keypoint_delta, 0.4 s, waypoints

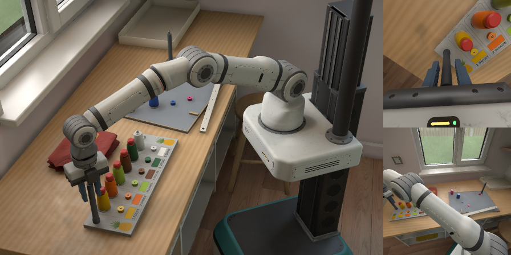R -307 1056 1110, 0 100 0, 84 0 54, 30. Base. Camera 1176, -1 60 80, 100 2 0

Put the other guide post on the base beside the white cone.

R505458628503500494497500503
